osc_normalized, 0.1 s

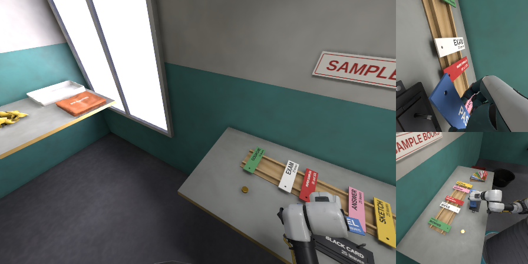R 364 -388 92, -8 -55 -83, 99 -17 2, 29, tips 15 16 124, 15 75 125, 6 45 63, -10 42 56, -22 42 51. Base. Camera 78 8 662, 76 11 -64, 14 -99 0

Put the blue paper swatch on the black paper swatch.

[-0.059, -0.034, -0.001, -0.009, -0.008, -0.097, 0.71, 0.000, 0.000, 0.000, 0.000, 0.000, 0.000, 0.000, 0.000, 0.000, 0.000, 0.000, 0.000, 0.000, 0.000, 0.000, 0.000, 0.000, 0.000]
